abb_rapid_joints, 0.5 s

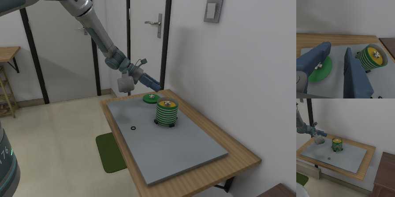R joints -30 62 83 -94 46 -49, 759 212 118, 74 -41 -54, -43 -90 9, 42. Torso joints 276. Camera 404 -504 477, 35 81 -46, 93 -37 4
MoveAbsJ [-29.9,62.0,82.9,-94.4,46.4,-48.6], vmax, fine, tool0;
g_MoveTo 41.6;
Set_torso [276.5];

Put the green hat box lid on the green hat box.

MoveAbsJ [-34.3,70.3,72.3,-91.0,49.3,-49.9], vmax, fine, tool0;
